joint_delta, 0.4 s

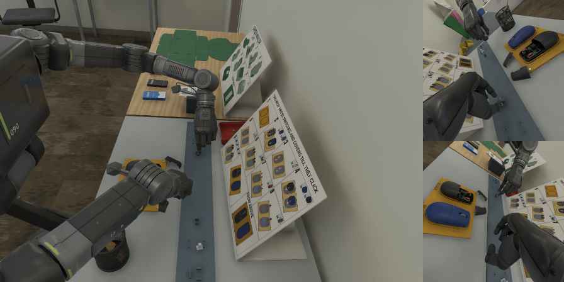R joints 89 50 -93 106 94 -48 -15, 468 -115 878, 0 0 -100, 38 93 0, 13, tips 17 27 107, 17 67 107, 6 43 74, -10 41 65, -21 39 59. L joints 74 38 -70 73 107 -71 -63, 543 148 848, 0 -6 -100, -1 100 -6, 5, tips 15 -32 124, 15 -61 126, 7 -44 74, -10 -40 66, -21 -39 59. Torso joints 250. Base. Camera 525 -576 1493, 6 76 -65, 100 -2 7

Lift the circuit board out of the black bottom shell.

R501500501501500499501499t501500500i500500500m500500500r500500500l500500500 L494552465692457566641505t500503500i500497500m500500500r500500500l500500500 B500500500
